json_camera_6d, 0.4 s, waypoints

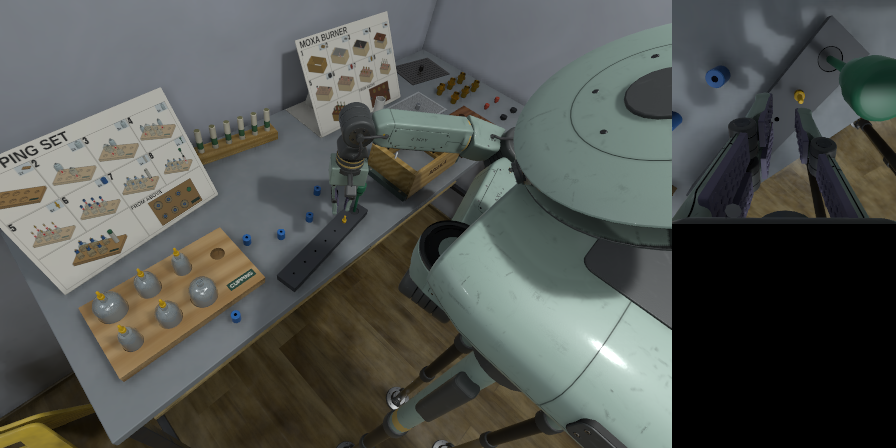R 13 -51 925, -12 61 79, 99 4 12, 19. Base. Camera 1610, 11 -61 -79
{"arm": {"position": [0.013, -0.051, 0.925], "rotation": [-0.044, -0.794, 0.606, 0.992, 0.037, 0.121], "gripper": 0.019}, "base": [0.000, 0.000, 0.000]}

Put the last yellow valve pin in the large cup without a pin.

{"arm": {"position": [0.026, -0.042, 0.949], "rotation": [-0.036, -0.795, 0.605, 0.993, 0.039, 0.110], "gripper": 0.019}, "base": [0.000, 0.000, 0.000]}
